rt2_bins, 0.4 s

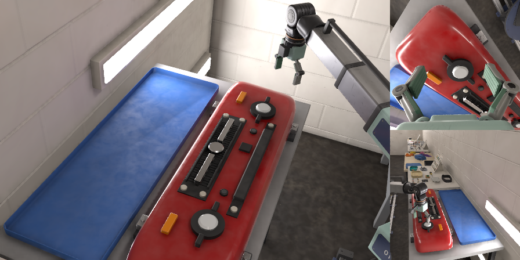R 6 -734 184, 0 0 -100, -1 100 0, 96. Base. Camera 917 268 1006, -38 -67 -64, -89 45 6

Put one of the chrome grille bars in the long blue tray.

0 194 146 129 128 128 176 137 128 128 128
